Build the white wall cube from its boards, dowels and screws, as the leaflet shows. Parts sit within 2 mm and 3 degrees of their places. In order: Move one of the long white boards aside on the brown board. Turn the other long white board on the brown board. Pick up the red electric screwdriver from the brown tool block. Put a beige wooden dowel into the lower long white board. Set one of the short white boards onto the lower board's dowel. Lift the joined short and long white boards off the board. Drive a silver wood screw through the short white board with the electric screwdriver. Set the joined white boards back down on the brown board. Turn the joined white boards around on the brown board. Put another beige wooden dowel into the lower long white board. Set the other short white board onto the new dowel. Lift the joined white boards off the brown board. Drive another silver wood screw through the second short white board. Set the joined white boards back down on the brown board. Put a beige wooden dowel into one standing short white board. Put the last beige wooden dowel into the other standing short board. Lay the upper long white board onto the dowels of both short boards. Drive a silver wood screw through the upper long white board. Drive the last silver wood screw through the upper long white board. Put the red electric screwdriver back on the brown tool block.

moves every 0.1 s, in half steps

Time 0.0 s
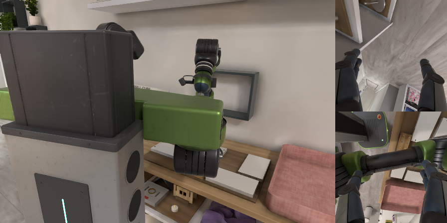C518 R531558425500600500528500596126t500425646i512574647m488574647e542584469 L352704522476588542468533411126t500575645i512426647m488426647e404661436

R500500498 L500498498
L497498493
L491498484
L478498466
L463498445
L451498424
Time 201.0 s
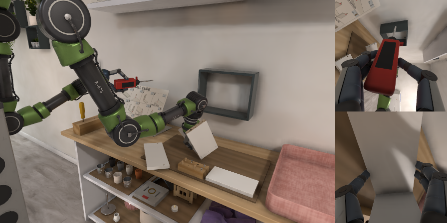C518 R542613483541582540580447527093t500446645i512556646m488556647e462570418 L447546517597520513522404482034t500519641i512467648m488468648e333578452

R515500497494432489500
R513500498489432492500
R512500500485434491500
R510502502479436490500
R509504504475436490500
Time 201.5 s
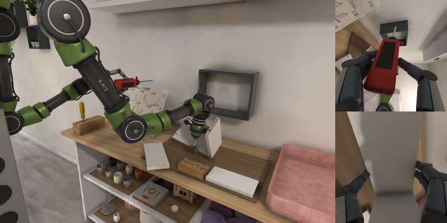C518 R545614483525583550555445563093t500446645i512556646m488556647e468568420 L447546517597520513522404482034t500519641i512467648m488468648e333578452

R507504505469440490500
R505502505465442490500
R501502506459444489500
R499504506457446488500
R499504506453450492500
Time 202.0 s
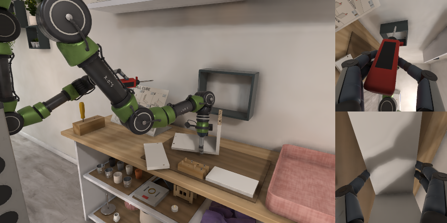C518 R546616484513592537519461590093t500446645i512556646m488556647e473563428 L447546517597520513522404482034t500519641i512467648m488468648e333578452

R497506506452452495500
R495508503449456501500
R496512499450460505500
R494520497458468507500
R494528497468476507500
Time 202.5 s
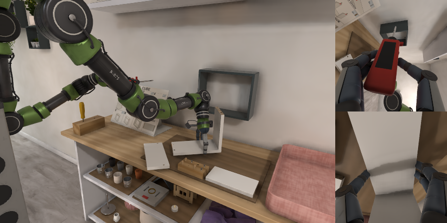C518 R546619484504600508490492599093t500446645i512556646m488556647e477554439 L447546517597520513522404482034t500519641i512467648m488468648e333578452

R494534497481486505500
R496536497
R496528497
R498520498
R498508500
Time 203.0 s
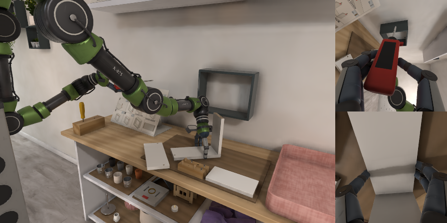C518 R545626484502600500484501599093t500446645i512556646m488556647e480549444 L447546517597520513522404482034t500519641i512467648m488468648e333578452

hold
R498496500500498498500
hold
hold
R496496497500500500500
